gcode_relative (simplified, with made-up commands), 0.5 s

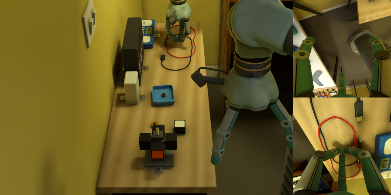R 407 -620 37, 0 0 -100, 49 -87 0, 9, tips 0 -12 146, 11 6 146, -11 6 146. L 512 228 306, 0 0 -100, 0 -100 0, 142, tips 0 82 147, 71 -41 147, -71 -41 147. Camera 783 786 862, -13 -79 -60, -97 21 -7

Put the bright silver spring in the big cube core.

T1 G91 G1 X8.7 Y21.9 Z4.6 A0.1 B0.1 C1.8 S0.0
